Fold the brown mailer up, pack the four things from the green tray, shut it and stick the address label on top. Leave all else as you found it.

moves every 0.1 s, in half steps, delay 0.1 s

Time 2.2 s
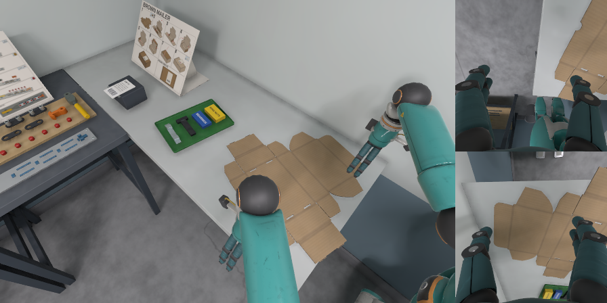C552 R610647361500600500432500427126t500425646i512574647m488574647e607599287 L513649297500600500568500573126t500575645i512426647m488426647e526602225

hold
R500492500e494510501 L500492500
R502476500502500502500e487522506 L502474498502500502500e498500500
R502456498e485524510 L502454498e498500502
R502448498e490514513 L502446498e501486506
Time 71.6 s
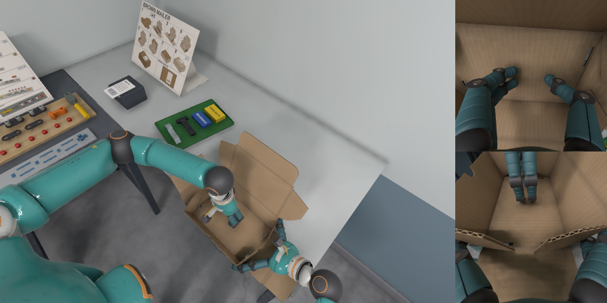C552 R525682309443553563570492571126t500399626i512603628m488581642e544653199 L501683329508600505428502570043t500531645i512471646m488471647e429631356

R502490498496500503500t500506505i500497502
R502488498493500505500t500508506i500496503m500501498
R502488498493500507500i500496503m500497501
R502488498493502509500t500504503i500496503m500494503
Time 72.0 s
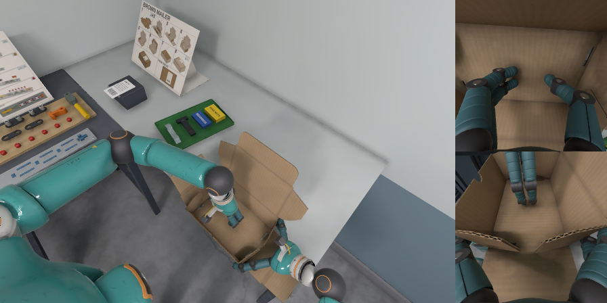C552 R525680308441553561570497571126t500404631i512599631m488583640e544651200 L501683329508600505428502570043t500531645i512471646m488471647e429631356

R502488496491502507500i500496503m500493504
R504490497493502505500t500502502i500496503m500493504
R504494499495502505500t500504503i500496503m500493504
R504498499t500505503i500495503m500492503
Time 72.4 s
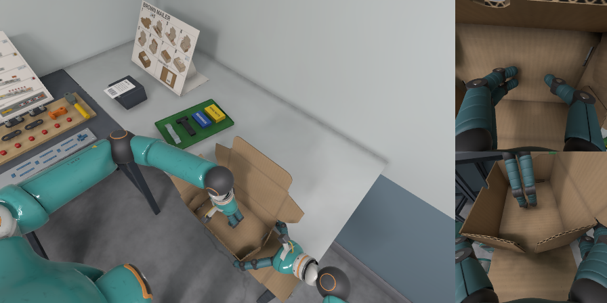C552 R525678308439553559571504570126t500406632i512595634m488580643e545650200 L501683329508600505428502570043t500531645i512471646m488471647e429631356

R504500499498500502500t500506504i500495503m500491504 Li500496502
R504502499498500502500i500495502m500490504
Rt500505503i500495502m500490504
Rt500508505i500492503m500486505
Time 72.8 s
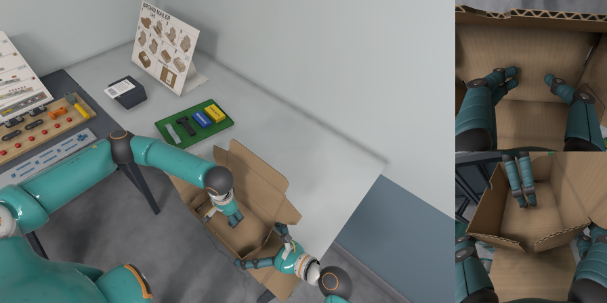C552 R525677308438553558571505571126t500410635i512588638m488577644e545650200 L501683329508600505428502570043t500531645i512471647m488471647e429631356

Rt500508505i500493503m500486505 Li500496501
Rt500510506i500492504m500483506
Rt500510506i500493504m500483506
Rt500510505i500493503m500481506
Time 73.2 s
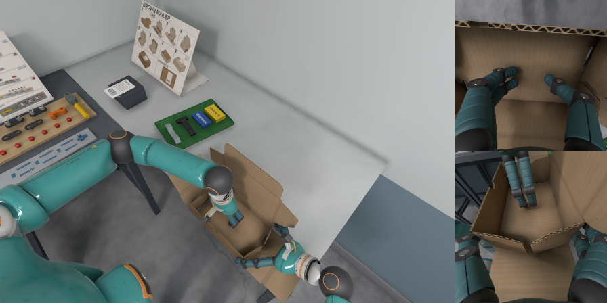C552 R526677308438553558571505571126t500415638i512580642m488574646e545650200 L501683329508600505428502570043t500531645i512471647m488471647e429631356

Rt500511505i500493503m500479506
Rt500517508i500489505m500473505 L500520498
Rt500517508i500490505m500471505 L498484500i500495501
Ri500491504m500470505 L496430501
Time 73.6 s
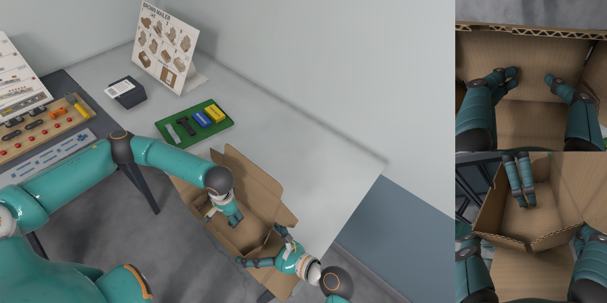C552 R526677307438552558571505571126t500415639i512572645m488572646e545650200 L501683328507600505428502570044t500531646i512469647m488471647e429631356

R498504500498502500500t500517508i500494503m500473505 L481386504493500493500i500499500
Rt500515507i500497501m500479504 L456386500485500488500i500503500
Rt500512506i500501500m500483504 L429400501476500481500t500500499i500504499
Rt500510505i500503499m500487503 L409414503469500474500
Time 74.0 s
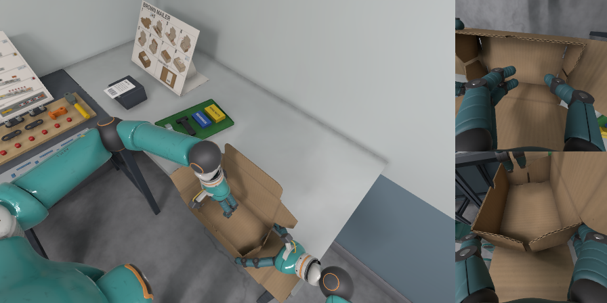C552 R526677307438553558571505570126t500414639i512572646m488572646e545650200 L492658329517598495429516569043t500530646i512469647m488471647e418622363

Rt500508504i500504498m500490502 L418422528467500472500
Rt500507504i500504498m500491502 L448428562469500472500
Rt500506503i500506497m500492502 L477434590471500474500
Rm500492503 L496436610473500476500
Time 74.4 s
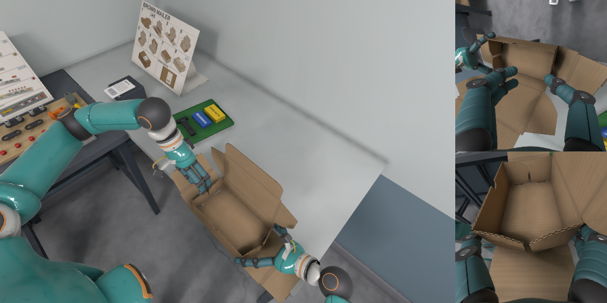C552 R525677307438553558571505570126t500413639i512577644m488573645e545650200 L480641340538589474436546562043t500530645i512470647m488471647e393622368

Rt500505503i500504498m500493502 L503436619472500478500
Rt500506504i500501500m500490503 L503438621473500476500
Rt500510505i500495502m500485504 L493460602475500477500
Rt500515507i500490504m500480505 L480490576478500479500
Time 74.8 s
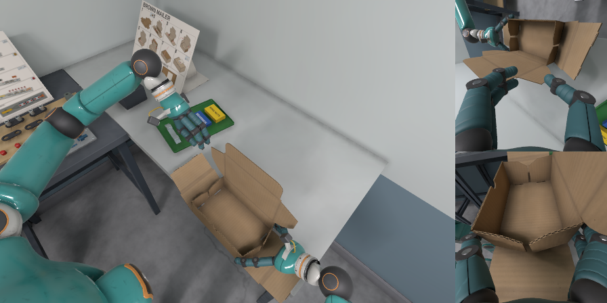C552 R526677307438553558571505570126t500413639i512580643m488572645e545650200 L480628364553573457446568550043t500530645i512470647m488471647e388622369

Rt500516507i500490504m500479505 L459536535480500481500e440542493
Rt500518508i500490504m500477504 L436582492480498481500
Rt500515507i500495503m500479504 L423606470480498483500
Rt500513507i500498502m500481504 L422608466482500484500t500501500i500499500m500499500
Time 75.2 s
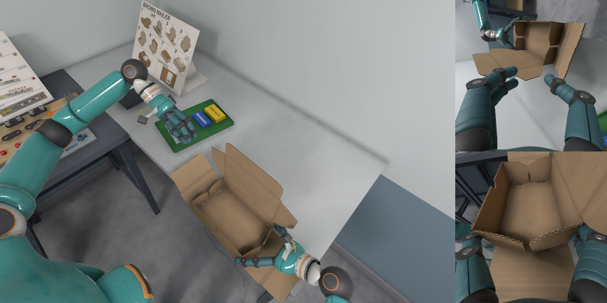C552 R526677307438553558571505570126t500414639i512572646m488572645e546650200 L467642365563558448457582538043t500530645i512470647m488471647e370636364

Rt500512506i500500501m500484504 L437600468484502486500
Rt500511505m500487503 L457586474487502492500t500502500i500498500m500498500
Rt500510505i500501500m500489503 L495558489493504505500t500503500i500497500m500496500
Rt500509505i500501499m500490502 L536530502500506516500t500502500i500498500m500498500
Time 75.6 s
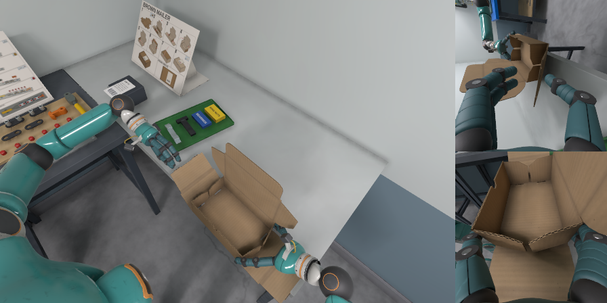C552 R525677307438553558571505570126t500414639i512575646m488572645e546650200 L458659360565549442462587531046t500532645i512469647m488469647e359648356

Ri500501499 L557514511503506523500t500505500i500495500m500495500
Ri500501499m500490502 L561510512503506523500t500502500i500498500m500498500
R500504500t500508504i500503499m500491502 L561508514503508521500t500505500i500495500m500494500
L558506517504506519500t500502500i500498500m500498500
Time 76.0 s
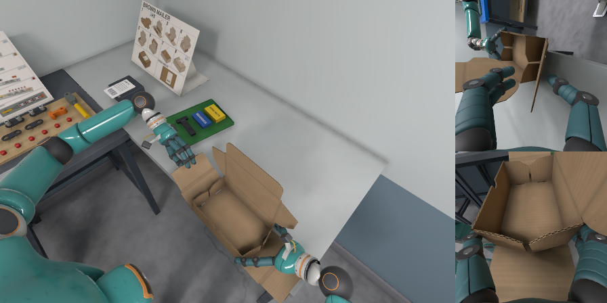C552 R525677307438553558571506570126t500414640i512577644m488573644e545650200 L471662363553560439451579535053t500536645i512465647m488465647e377644363

Rt500508504 L554496517503502510500t500503500i500497500m500497500
Rt500509505i500498501m500487504 L551484514500500502500t500499500i500501500m500501500
Rt500510505i500497501m500486504 L545470498495498495500
Ri500497501m500485504 L539460477489498489500m500502500e520496499
